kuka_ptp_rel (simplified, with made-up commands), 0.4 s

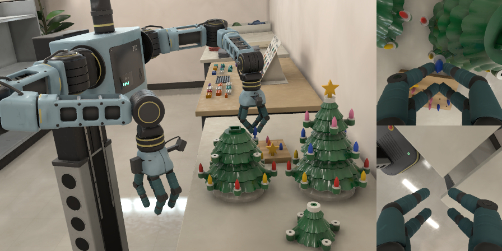R joints 88 94 -97 128 -96 83 -116, 344 -366 964, 0 0 -100, 87 -50 0, 27, tips 19 -22 131, 19 21 131, -19 21 130, -19 -21 130. L joints 94 45 -106 105 -91 76 -95, 463 168 948, 1 0 -100, -91 -42 0, 8, tips 18 11 131, 19 -13 131, -19 -6 129, -19 6 128. Torso joints 742. Base. Camera 688 -1044 1406, -33 88 -33, 94 32 -9

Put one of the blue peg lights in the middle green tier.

R: GRIP(27.4)
L: PTP_REL {A1 -1.09, A2 -0.43, A3 -0.41, A4 -0.59, A5 -0.91, A6 -0.99, A7 0.07}
L: GRIP(0.0)
L: SET_index({index_x 0.0, index_y 1.3, index_z -0.1})
L: SET_middle({middle_x 0.0, middle_y 1.0, middle_z -0.2})
L: SET_ring({ring_x 0.0, ring_y -1.2, ring_z 0.1})
